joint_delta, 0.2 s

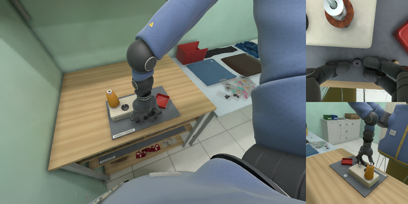R joints 124 19 -123 143 -53 4 -72, 445 -57 17, 1 1 -100, 14 -99 0, 26, tips 0 -25 159, 15 24 160, -15 23 160. Torso joints 516. Camera 130 -21 546, 61 -14 -78, -23 -97 0

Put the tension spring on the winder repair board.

R513506510502498518501495t500503499i500499500m500499500
